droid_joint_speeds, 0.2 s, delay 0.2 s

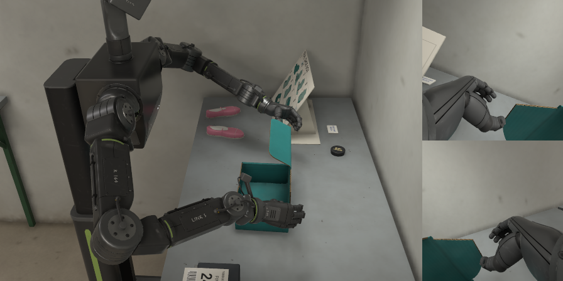R joints 21 67 -48 117 6 -21 129, 517 -201 176, 36 79 -50, 92 -40 2, 38, tips 12 14 104, 17 65 106, 3 65 105, -10 65 102, -23 66 92. L joints 28 67 -54 108 5 -9 134, 542 217 177, 33 -85 -42, -93 -36 0, 38, tips 13 -14 104, 18 -64 106, 4 -65 105, -11 -65 102, -23 -67 92. Torso joints 832. Base. Camera 435 -1171 990, -10 84 -53, 99 9 -5

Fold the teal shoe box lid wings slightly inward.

[0.01, -0.01, -0.01, -0.03, -0.05, 0.04, 0.07, 0.53, 0.000, 0.000, 0.000, 0.000, 0.000, 0.000, 0.000, 0.000, 0.000, 0.000, 0.000, 0.000, 0.000, 0.000, 0.000, 0.01, 0.00, -0.01, 0.00, 0.00, 0.00, 0.00, 0.52, 0.000, 0.000, 0.000, 0.000, 0.000, 0.000, 0.000, 0.000, 0.000, 0.000, 0.000, 0.000, 0.000, 0.000, 0.000, -0.001, 0.000, 0.000, 0.00]
